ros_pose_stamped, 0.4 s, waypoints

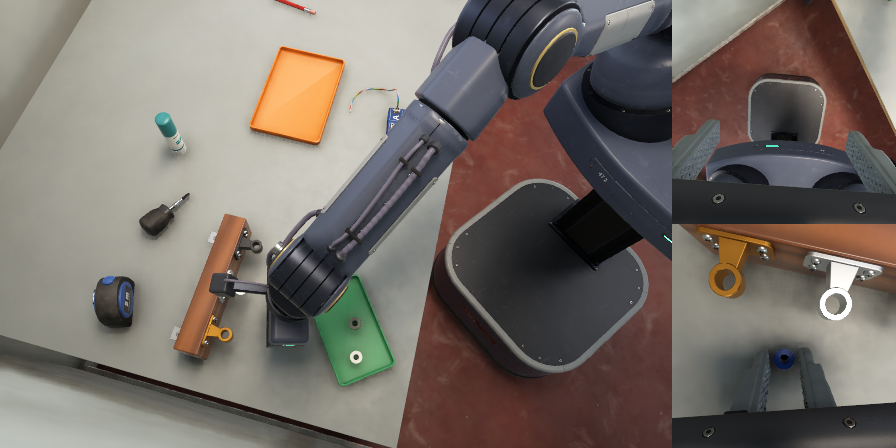R 706 -222 24, 21 -16 -96, -58 -82 0, 25. L 374 44 390, 0 0 -100, 0 -100 0, 110. Camera 731 -62 743, -24 -29 -93, -79 61 2
right_pose: {position: {x: 0.7061, y: -0.2224, z: 0.0244}, orientation: {x: 0.945, y: -0.300, z: 0.127, w: 0.042}}
right_gripper: {position: 0.0245}
left_pose: {position: {x: 0.3744, y: 0.0442, z: 0.3901}, orientation: {x: -1.000, y: 0.000, z: 0.001, w: 0.000}}
left_gripper: {position: 0.1100}

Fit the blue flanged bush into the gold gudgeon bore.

right_pose: {position: {x: 0.7085, y: -0.2242, z: 0.0270}, orientation: {x: 0.922, y: -0.293, z: 0.241, w: 0.079}}
left_pose: {position: {x: 0.3744, y: 0.0442, z: 0.3901}, orientation: {x: -1.000, y: 0.000, z: 0.000, w: 0.000}}
